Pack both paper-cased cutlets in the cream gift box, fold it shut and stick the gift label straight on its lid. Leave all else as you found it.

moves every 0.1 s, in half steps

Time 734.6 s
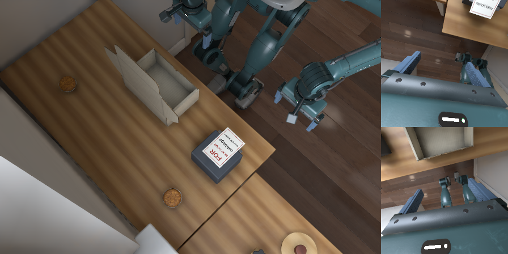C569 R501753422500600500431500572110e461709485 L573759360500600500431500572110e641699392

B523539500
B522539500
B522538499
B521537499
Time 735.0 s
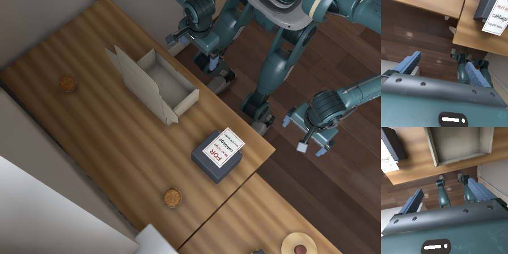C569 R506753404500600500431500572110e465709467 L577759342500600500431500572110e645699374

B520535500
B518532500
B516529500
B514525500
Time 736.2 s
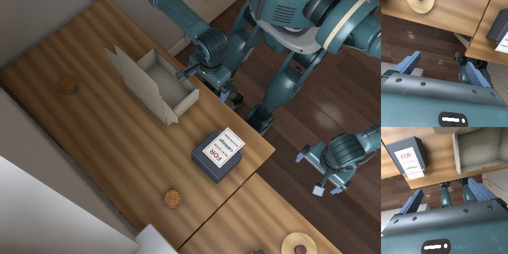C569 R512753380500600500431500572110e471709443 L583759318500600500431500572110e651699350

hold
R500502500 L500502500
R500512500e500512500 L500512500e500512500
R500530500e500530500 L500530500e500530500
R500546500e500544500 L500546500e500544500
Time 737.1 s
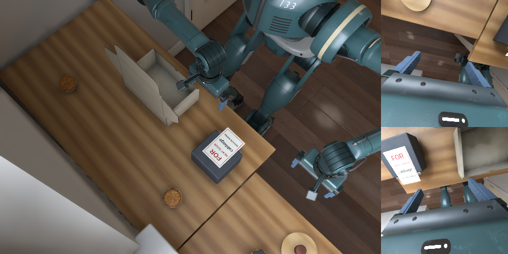C569 R512767380500600500431500572110e471722443 L583773318500600500431500572110e651712350

R500508500
hold
hold
hold
hold
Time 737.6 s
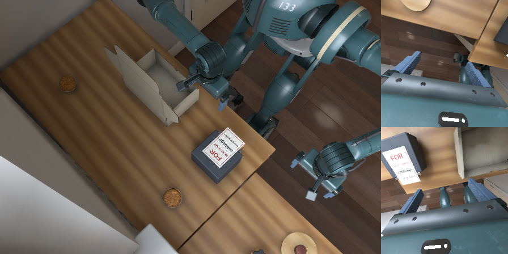C569 R512768380500600500431500572110e471724443 L583774318500600500431500572110e651713350

E493500
L500500500 E471500
E440500
E412500
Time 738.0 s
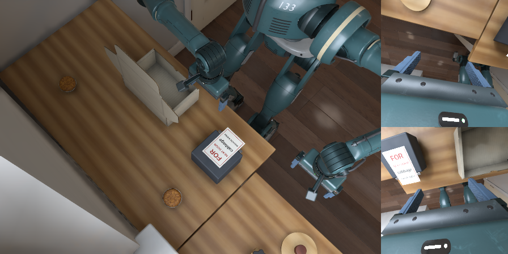C569 R512768380500600500431500572110e471724443 L583774318500600500431500572110e651713350

E401500
E412500
E441500
hold
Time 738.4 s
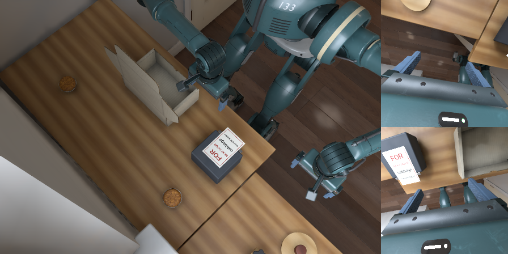C569 R512768380500600500431500572110e471724443 L583774318500600500431500572110e651713350

hold
hold
hold
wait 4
L504500498500498500500
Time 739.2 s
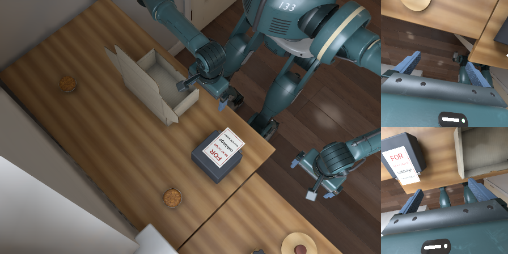C569 R512768380500600500431500572110e471724443 L583774318500600500431500572110e651713350

L508500496500496503500
L511500493500492503500
L515502491502490504500e513514506
L516502490501490506500e519520508
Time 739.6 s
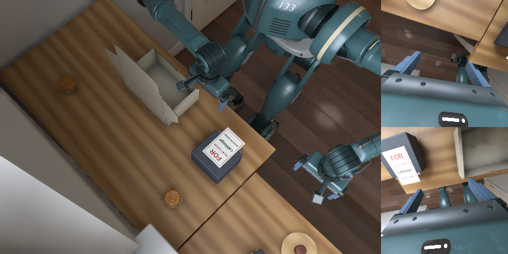C569 R512768380500600500431500572110e471724443 L586774316497600500427498568110e653716351

L518504491501488506500e522528508
L516506493502486507500e521532506
L515510491504486508500e521538506
L509512492504486508500e517544504
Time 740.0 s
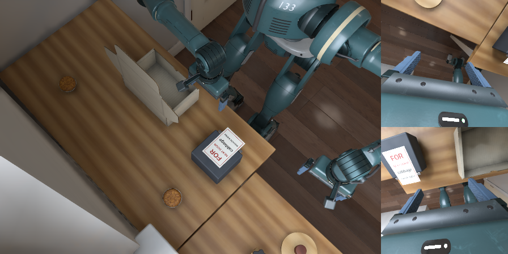C569 R512768380500600500431500572110e471724443 L589775314491600501421492561110e658723352

L505516494505486509500e512546502
L498518496507488511500e508552499
L490518497507490511500e503554497
L477518500507490511500e495556491
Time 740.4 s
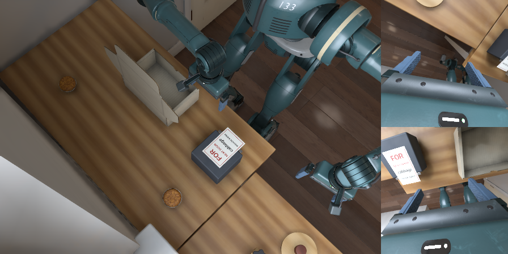C569 R512768380500600500431500572110e471723443 L588779313483598505417483553110e659733352

L469520503507492511500e487556487
L458516504507496511500e477554484
L448512504505500509500e468550479
L438506507505502507500e455548474
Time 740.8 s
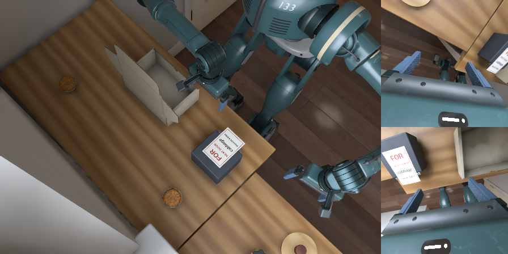C569 R512768380500600500431500572110e471724443 L579782314476597509417475550110e655745349

L430502510503504505500e450540473
L423494512501508506500e440532469
L420486513497510503500e437520470
L419478514496510502500e434508470
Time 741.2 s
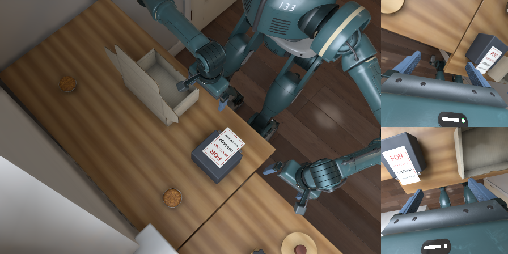C569 R512768380500600500431500572110e471724443 L563780317474596510421473555110e643752342

L419472514493510502500e433500472
L422466517490510500500e432492473
L425460516488510498500e430482475
L431456516487510497500e435474478
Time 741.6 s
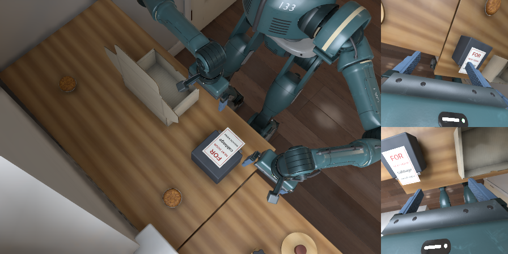C569 R512768380500600500431500572110e471724443 L547772320476597505425478562110e628750337

L438456517484510497500e437470482
L443454516483510496500e442466486
L449454515483508496500e449462490
L456456513483506496500e449462493
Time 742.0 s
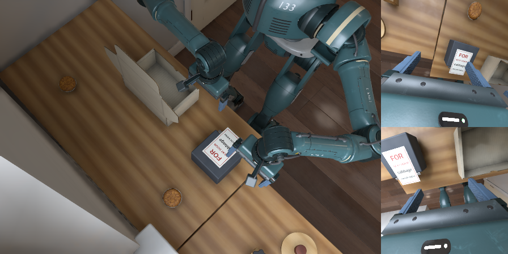C569 R512768380500600500431500572110e471724443 L535763323478597495428488569110e616743333

L464460512485504496500e460464496
L470464512485504496500e467466496
L475468508487502497500e472468500
L481474508488502498500e479474501
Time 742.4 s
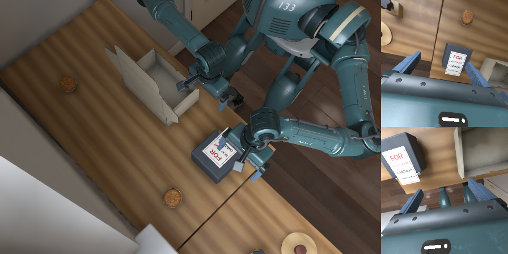C569 R512768380500600500431500572110e471724443 L530757325481597486430496571110e608736333

L486480504491502498500e482480501
L492486504e492488501
L495492503497500500500
hold
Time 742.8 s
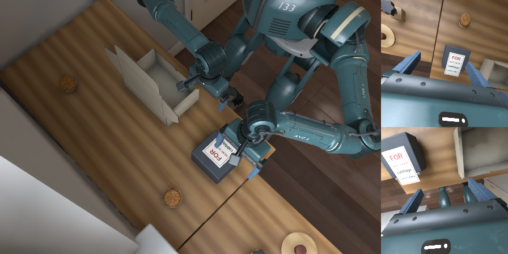C569 R512768380500600500431500572110e471724443 L528753326481597482430500572110e606733333

hold
hold
hold
R466506532499506502465 L468532489500500500465
R433510564499512504500 L437564480
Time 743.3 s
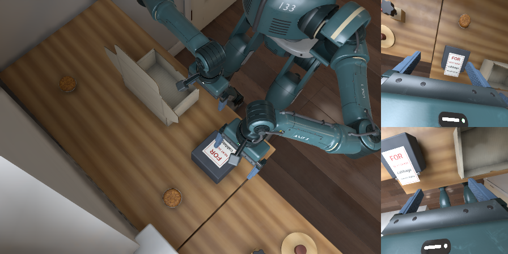C569 R510768382499600500432499573107e470724445 L526755325481596482430500571108e604733333

R412514580499516504500 L419584476
R415514580499516504500 L419580476500502500500
R419512578498516506500 L423580474
R417512580498516506500 L422580476
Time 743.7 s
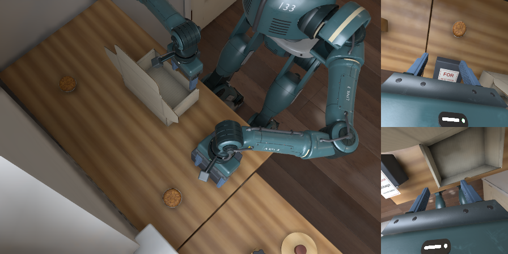C569 R492771398496600499440499580075e458727464 L509772320482597483431500572075e591740335

R417514580499516504500 L422582476
R416514579499516504500e475506604 L420580474
R416512579499516504500 L420580474
R417512580499514504500 L426574476
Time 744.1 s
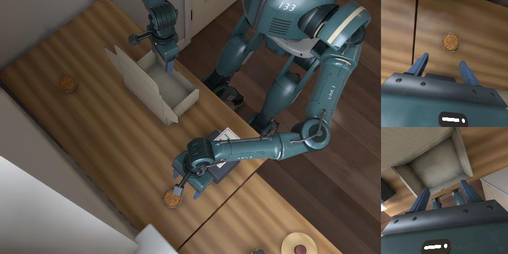C569 R475773415492600498450498587075e452729486 L493788315482597483431499572075e576745341

R419514578499514504500 L454548486
R416512576498516506500 L482518493
R411510569498516506500
R405510560498516506500
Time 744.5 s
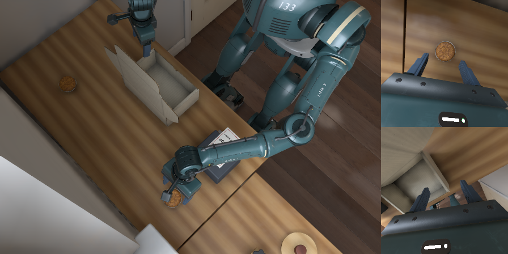C569 R457776430488599497460498592075e453732506 L487794313481597483431499572075e569747344

R395508541499514504500
R389506526499514504500
R385506515499514504500e502496507 L500500500
R383506511499514507500
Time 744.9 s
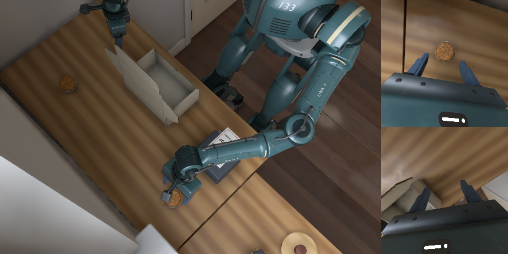C569 R434778437486599498470498595075e454733513 L487794313481597482431499572075e569747344

R383504508499512507500
R384504507498512506500
R384506504498512506500
R387508496498514506500
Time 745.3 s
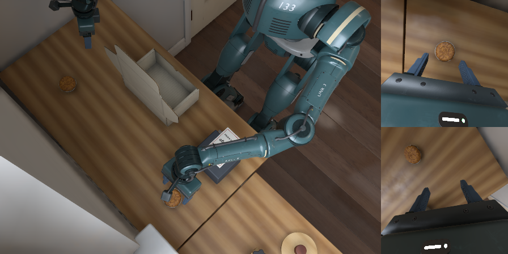C569 R410779439482598498479498598075e453733508 L487794314481597482431499572075e569747344

R406520470498516506500
R428536439497518507500
R465546413497518507500
R495550398498518509500
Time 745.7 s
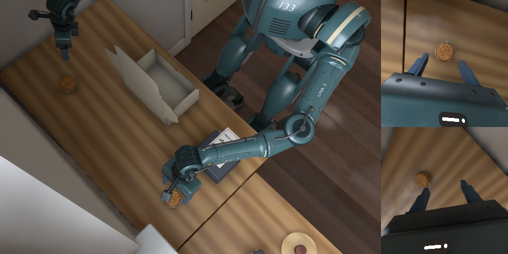C569 R395785429478598499491499600075e451735491 L487794313481597482431500572075e569747344

R513552392498518506500
R515548399498516506500
R510532436
R505512475
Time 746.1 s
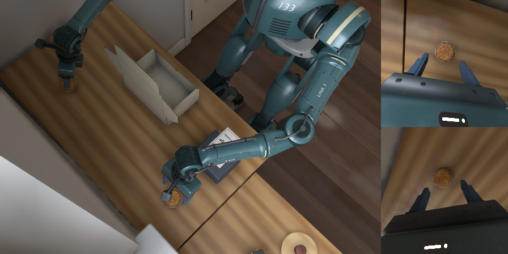C569 R398794411475597501501499600075e454739473 L487794313481597482431499572075e569747344

R498500499499502502500
hold
hold
R490522497 L492522494498500499500
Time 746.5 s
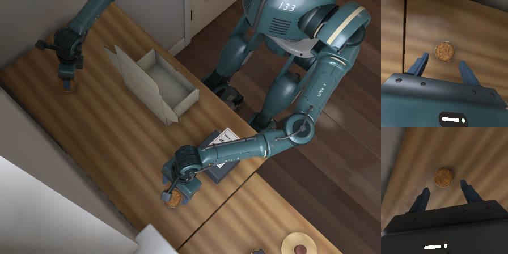C569 R398795410474597501502500600075e454739473 L487794313481597482431499572075e569747344

R481544498 L484544487
R480556496500498500500 L484554487
R483548499 L489546488
R488536498 L493536492
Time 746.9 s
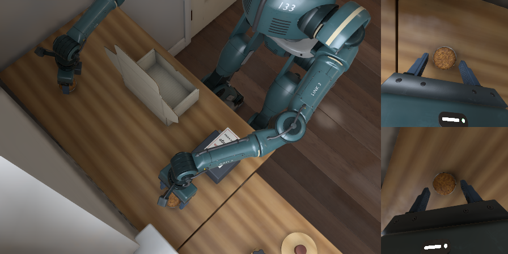C569 R394804410474597500501500600075e456744468 L484803311482597482431500572075e564750348

R492528501 L495528496
L497516497
R499504502
R500500500
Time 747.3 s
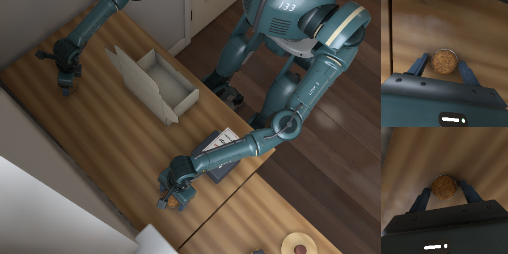C569 R393808410474597500501500600075e457745466 L483807310481597482431500572075e563752350

hold
R500500500500500500497 L500502500500500500497
hold
R500500500500500500497
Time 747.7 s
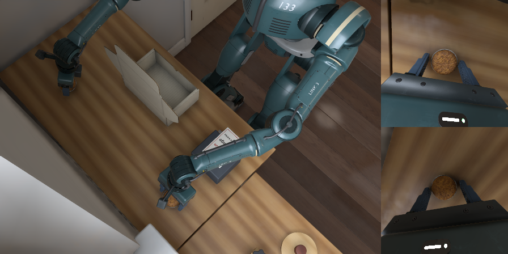C569 R393808410474597500501500600072e457745467 L483807310481597482431500572072e563752350

L501502498500500500497
R498500499500500500497
L501500498498500499497
R501500498500500500497
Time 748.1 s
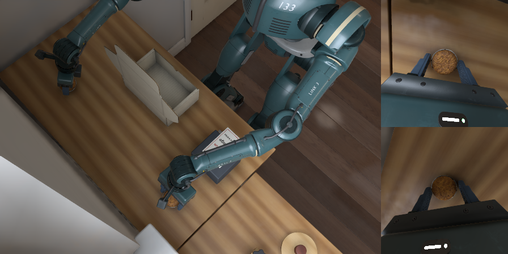C569 R393808410474597500501500600063e457745466 L483807310481597482431500572066e563752349

L501502498500500500497
R500500500500500500497 L500502500500500500500
L500502500500500500497
R500500500500500500497
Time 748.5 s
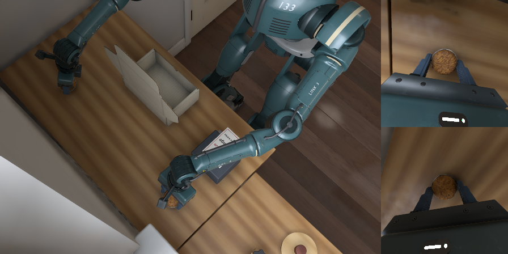C569 R393808410474597500501500600060e457745466 L483807311481597482431500572061e563752349

L501502498500500500497
hold
hold
R500498500 L498498499
R500478500 L498480499
